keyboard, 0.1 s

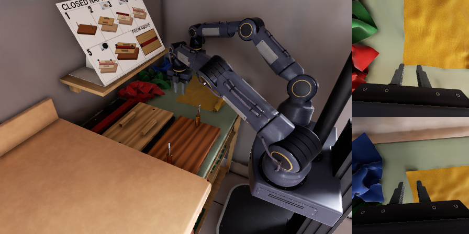R 117 619 1269, 0 100 0, 89 0 -45, 30. L 29 618 1019, 4 100 9, 89 0 -45, 29. Base. Camera 680, 1 61 79, 100 -1 0

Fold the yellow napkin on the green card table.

R> d3 f10 w1 L> a1 f11 w1
